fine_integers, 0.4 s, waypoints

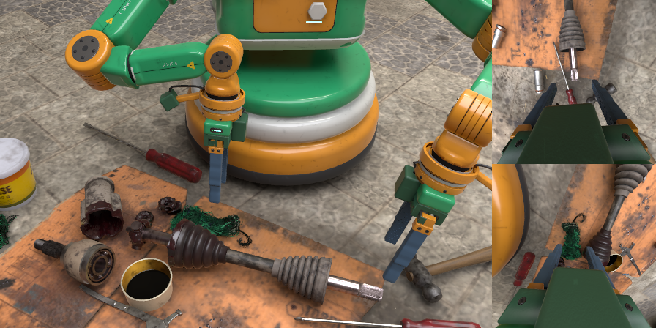R 286 -130 106, 15 -7 -99, 98 -15 16, 48. L 449 124 123, 9 -24 -97, -94 29 -16, 70. Camera 860 -92 655, -75 1 -66, 2 100 0
28612,-12964,10585,22651,19428,1033,4817,44898,12355,12337,17862,-24668,3793,7015

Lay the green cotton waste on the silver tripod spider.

28351,-13070,10527,22667,19531,830,4817,44663,12932,14495,17838,-24632,3760,7009
